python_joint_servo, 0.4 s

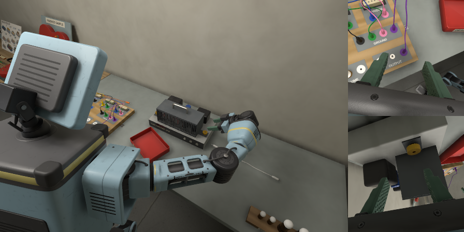R joints 90 71 -73 53 138 -82 89, 526 -532 140, 32 71 -62, -91 41 0, 60. L joints 114 64 -89 132 84 -58 16, 433 165 198, 34 -47 -81, -82 -58 -1, 60. Torso joints 456. Base. Camera -177 -467 864, 70 15 -70, 20 -98 -1
right.servo_j([1.573, 1.232, -1.279, 0.925, 2.411, -1.427, 1.550])
right.gripper.move(0.060)
left.servo_j([1.985, 1.111, -1.549, 2.303, 1.468, -1.008, 0.280])
left.gripper.move(0.060)
torso.move(0.456)
base.move(0.000, 0.000, 0.000)

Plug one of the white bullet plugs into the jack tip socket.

right.servo_j([1.569, 1.238, -1.277, 0.924, 2.414, -1.431, 1.541])
left.servo_j([1.989, 1.104, -1.548, 2.313, 1.460, -1.014, 0.298])
base.move(-0.008, -0.009, -0.003)
